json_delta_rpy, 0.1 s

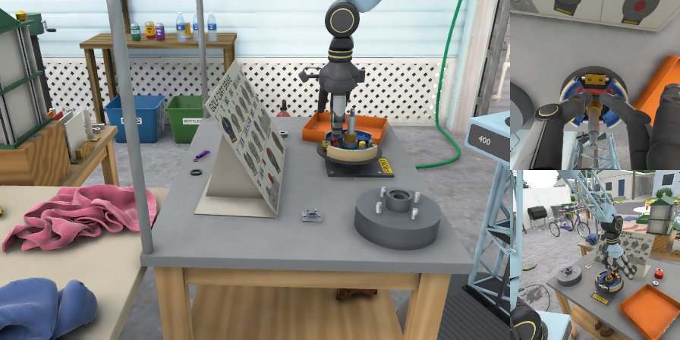R 493 -261 122, -1 0 -100, -44 -90 0, 11, tips 0 -17 176, 30 120 161, 0 18 178, -30 125 157. Base. Camera 1135 708 555, -35 -83 -44, -92 39 -1

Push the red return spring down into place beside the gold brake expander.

{"arm": {"grip": 0.01, "thumb": {"thumb_x": 0.0, "thumb_y": 1.6, "thumb_z": 0.0}, "middle": {"middle_x": 0.0, "middle_y": -1.4, "middle_z": 0.0}}}
